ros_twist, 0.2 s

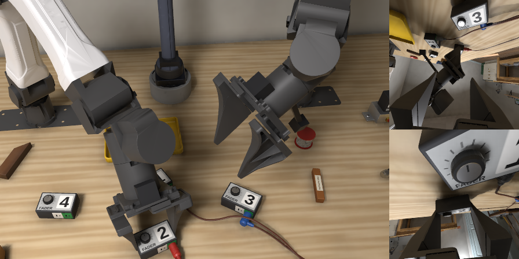R 396 -55 22, 59 21 -78, -34 94 0, 64. L 338 80 143, 28 -77 -57, 95 32 2, 75. Camera 709 -21 593, -69 8 -72, 11 99 0

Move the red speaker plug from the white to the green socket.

right_twist: {linear: {x: 0.013, y: 0.012, z: -0.005}, angular: {x: 0.03, y: -0.08, z: -0.01}}
right_gripper: {position: 0.054}
left_twist: {linear: {x: 0.000, y: 0.000, z: 0.000}, angular: {x: 0.00, y: 0.00, z: 0.00}}
left_gripper: {position: 0.075}
